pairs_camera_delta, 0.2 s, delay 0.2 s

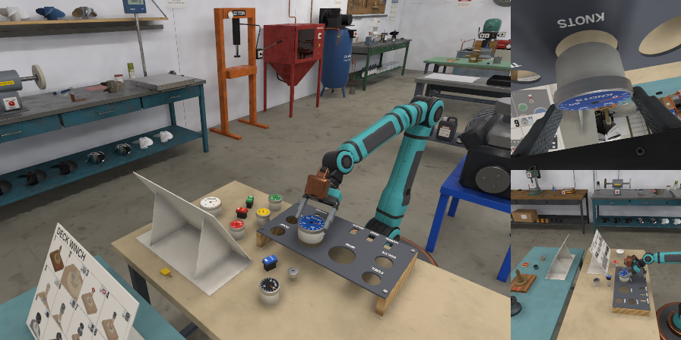R 185 166 1062, -44 86 -26, 81 25 -53, 90. Base. Camera 1603, -1 -90 -44

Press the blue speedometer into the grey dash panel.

position x=+2 y=+6 z=+2 rotation rx=-0.2 ry=-0.5 rz=-0.3 grip=-10
